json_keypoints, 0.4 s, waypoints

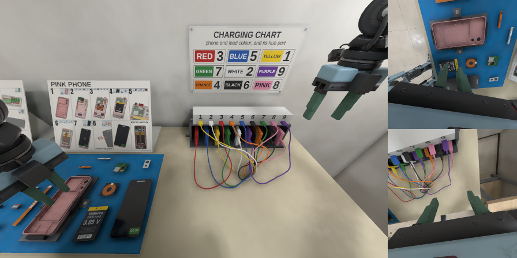R 523 -355 244, -1 0 -100, -1 -100 0, 70. L 364 320 127, 0 0 -100, 94 -34 0, 21. Base. Head 0 37. Camera 217 0 426, 80 0 -61, 0 -100 0
{"right": {"points": [524.9, -354.6, 363.5, 523.8, -310.0, 243.5, 523.0, -399.7, 243.6]}, "left": {"points": [364.5, 319.8, 246.7, 383.1, 312.9, 126.6, 344.8, 326.9, 126.8]}, "base": [0.0, 0.0, 0.000], "head": [0.000, 0.650]}

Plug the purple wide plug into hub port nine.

{"done": true}
